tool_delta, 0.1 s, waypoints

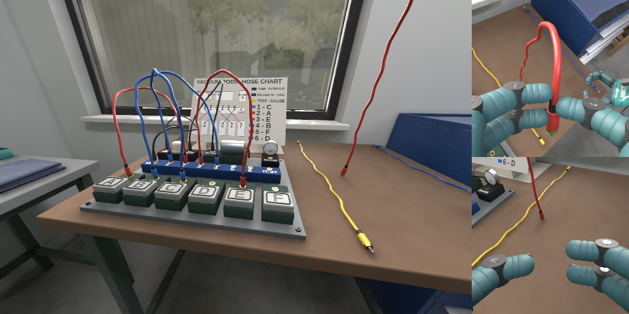R 441 83 227, -33 47 82, 93 2 37, 25, tips 0 -22 130, 12 20 130, -12 21 130. L 232 -209 292, 62 72 32, 61 -18 -77, 3, tips 0 13 130, 12 -6 132, -12 -8 130. Base. Head 0 23. Camera 251, 0 39 92, 100 0 0

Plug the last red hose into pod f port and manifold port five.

R500500500499499499501t500500500i500500500m500500500 L500500500499500500497t500489493i500510494m500508495 B501500500
